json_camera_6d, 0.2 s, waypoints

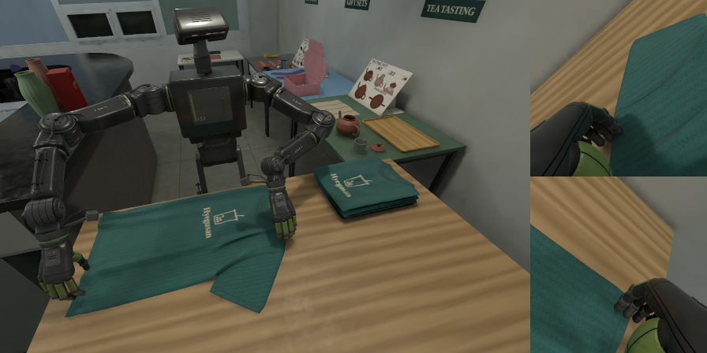R -525 296 682, -2 69 72, 25 70 -67, 59, tips 15 10 124, 21 84 126, 4 84 125, -13 84 122, -27 86 109. L 44 182 832, 3 78 63, -25 -60 76, 58, tips 15 -10 124, 21 -83 125, 3 -84 126, -13 -84 121, -27 -86 109. Base. Camera 1488, -3 -78 -63
{"right": {"position": [-0.525, 0.296, 0.682], "rotation": [0.968, -0.169, 0.184, 0.249, 0.701, -0.669], "gripper": 0.059, "thumb": [0.015, 0.010, 0.124], "index": [0.021, 0.084, 0.126], "middle": [0.004, 0.084, 0.125], "ring": [-0.013, 0.084, 0.122], "little": [-0.027, 0.086, 0.109]}, "left": {"position": [0.044, 0.182, 0.832], "rotation": [-0.967, 0.185, -0.177, -0.253, -0.600, 0.759], "gripper": 0.058, "thumb": [0.015, -0.010, 0.124], "index": [0.021, -0.083, 0.125], "middle": [0.003, -0.084, 0.126], "ring": [-0.013, -0.084, 0.121], "little": [-0.027, -0.086, 0.109]}, "base": [0.000, 0.000, 0.000]}

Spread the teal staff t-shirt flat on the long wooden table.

{"right": {"position": [-0.535, 0.281, 0.718], "rotation": [0.969, -0.176, 0.175, 0.247, 0.606, -0.756], "gripper": 0.058, "thumb": [0.015, 0.010, 0.124], "index": [0.021, 0.083, 0.126], "middle": [0.004, 0.083, 0.126], "ring": [-0.013, 0.084, 0.122], "little": [-0.027, 0.086, 0.109]}, "left": {"position": [0.045, 0.183, 0.831], "rotation": [-0.967, 0.187, -0.175, -0.254, -0.602, 0.757], "gripper": 0.058, "thumb": [0.014, -0.010, 0.123], "index": [0.022, -0.084, 0.126], "middle": [0.003, -0.085, 0.126], "ring": [-0.013, -0.084, 0.121], "little": [-0.028, -0.086, 0.109]}, "base": [-0.001, 0.000, 0.000]}
